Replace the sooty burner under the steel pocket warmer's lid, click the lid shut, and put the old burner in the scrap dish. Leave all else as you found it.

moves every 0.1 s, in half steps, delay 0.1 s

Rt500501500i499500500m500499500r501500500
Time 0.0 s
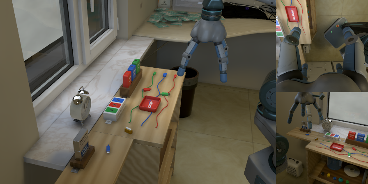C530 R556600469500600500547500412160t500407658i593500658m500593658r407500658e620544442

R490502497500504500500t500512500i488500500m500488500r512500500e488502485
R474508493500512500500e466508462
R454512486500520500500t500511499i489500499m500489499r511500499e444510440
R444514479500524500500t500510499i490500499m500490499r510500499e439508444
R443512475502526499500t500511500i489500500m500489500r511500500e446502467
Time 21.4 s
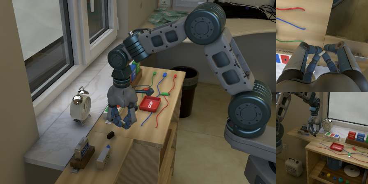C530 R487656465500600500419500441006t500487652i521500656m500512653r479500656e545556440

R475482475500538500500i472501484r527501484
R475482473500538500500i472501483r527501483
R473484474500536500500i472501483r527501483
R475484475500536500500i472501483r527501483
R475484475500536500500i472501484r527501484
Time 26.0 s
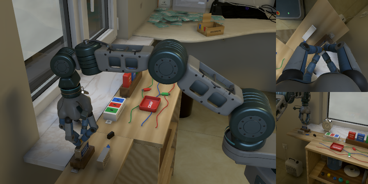C530 R455649435508600496404509527006t500487653i521500656m500512653r479500656e520577425

R500508500499500498500i471503483r527503484
Ri471503482r527503483
Ri471503482r527503483
R500500500i471503482r527503484
Ri472503482r527503483
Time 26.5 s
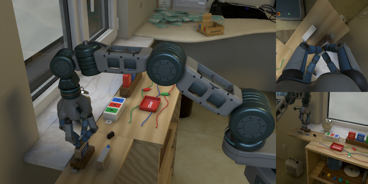C530 R455650435509599495404510527006t500487653i521500656m500512653r479500656e520578426

Ri472503482r527503483
R500504500i472503482r527503483
R500508500t500505497i472503483r527503484
R500512500i472503483r527503484
R500516500i472503483r527503484
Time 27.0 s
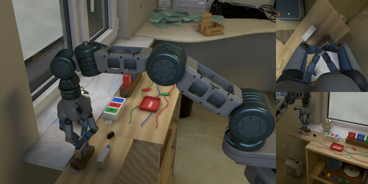C530 R455650436509600495404510527006t500487653i521500656m500512653r479500656e520578426

R500522500i472503483r527503484
R500526500i472503483r526503485
R499524498t500508495i473500484m500483489
R499516498t500508496
R500508500
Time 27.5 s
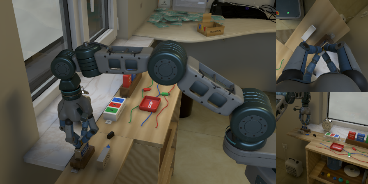C530 R455650436508600496404509527006t500487652i521500656m500512652r479500656e520578425

R500502500
R500498500
hold
Ri473500485
hold
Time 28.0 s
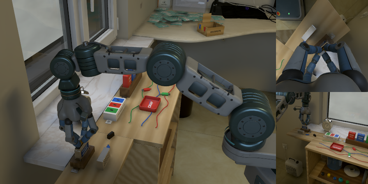C530 R455650436509599495404510527006t500487652i521500656m500512652r479500656e520578426

hold
hold
R500498500
hold
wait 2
R500490500502500499500
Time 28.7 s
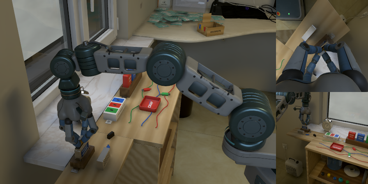C530 R455650436509599495404510527006t500487652i521500656m500512652r479500656e520578426

R499484498504502499500
R499492498
R500506500t500508495
R501516502m500484490
R500518500
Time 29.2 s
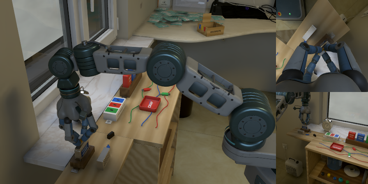C530 R455650436510599497405510528006t500487652i521500656m500512653r479500656e520578425

R500518500
R500520500
R500526500
R500530500t500507496m500483489
R499524498
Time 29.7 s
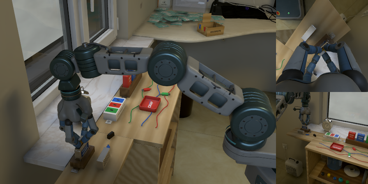C530 R455650436508600497404509528006t500487652i521500656m500512653r479500656e520578424

R499516498
R500510500
R500504500
R500502500
hold
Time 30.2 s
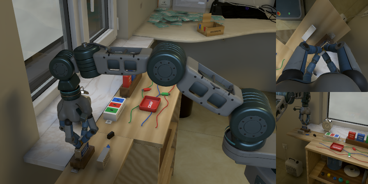C530 R455650436509600497405510528006t500487652i521500656m500512653r479500656e520578425

hold
R500500500
R500498500
Ri473500484
R500498500
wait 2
